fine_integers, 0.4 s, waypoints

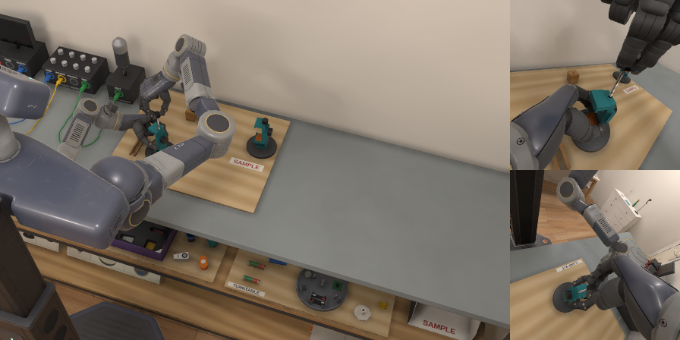R 539 -64 1016, -1 0 -100, -53 85 1, 10, tips 16 32 124, 24 57 125, 7 59 125, -10 43 56, -22 42 51. L 539 -57 882, -25 -75 -61, -95 32 0, 28, tips 16 -26 124, 24 -68 125, 6 -70 125, -10 -43 56, -22 -42 50. Base. Camera -529 -680 2255, 60 17 -78, 31 -95 3
53909,-6398,101636,8633,-30153,-61,1040,1568,3233,12415,2416,5652,12540,675,5895,12530,-1008,4315,5588,-2189,4191,5120,53939,-5697,88177,13528,-18819,6615,2760,1552,-2634,12410,2413,-6786,12524,621,-7001,12504,-1019,-4344,5555,-2217,-4177,5045,0,0,0

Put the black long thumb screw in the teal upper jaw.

53846,-6208,101436,8645,-30149,-57,0,1715,4739,11917,2224,4866,12246,638,5199,12238,-1000,4276,5578,-2124,4106,5178,53913,-5712,88060,13539,-18826,6570,1262,1652,-4667,11845,2270,-5710,12226,605,-6005,12113,-1032,-4369,5541,-2111,-4007,5209,-23,47,3
